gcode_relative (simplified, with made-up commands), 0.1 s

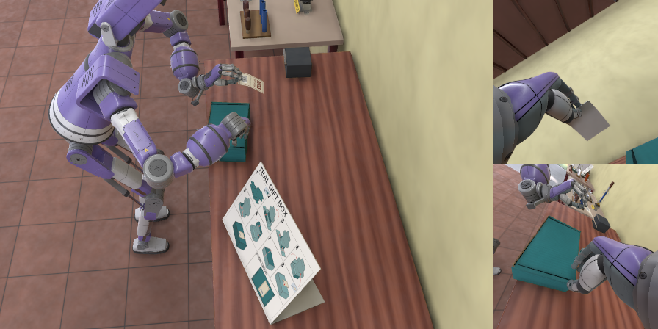R 464 -198 916, -6 2 -100, 35 94 0, 26, tips 15 26 124, 21 67 126, 4 68 125, -13 67 122. L 495 82 955, 98 -14 -16, -16 2 -99, 0, tips 15 -41 124, 21 -54 125, 4 -53 125, -13 -52 121. Base. Camera 421 -1482 2399, 4 62 -79, 100 -8 -2

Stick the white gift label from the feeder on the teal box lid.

T1 G91 G1 X0.0 Y0.0 Z0.0 A0.0 B0.0 C0.0 S26.3
T2 G91 G1 X-11.7 Y-19.1 Z-0.8 A-0.4 B-0.4 C-0.1 S0.0
